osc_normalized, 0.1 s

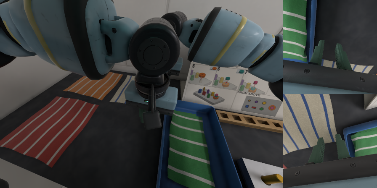R 569 -42 103, 1 1 -100, -22 -98 -2, 26. L 394 2 103, 0 -2 -100, 21 98 -2, 26. Base. Head 6 43. Camera 231 9 362, 73 7 -68, 10 -100 0

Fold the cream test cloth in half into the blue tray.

[0.000, 0.000, 0.000, 0.000, 0.000, 0.000, 0.52, 0.000, 0.000, 0.000, 0.000, 0.000, 0.000, 0.52, 0.055, 0.052, -0.008, 0.000, 0.000]
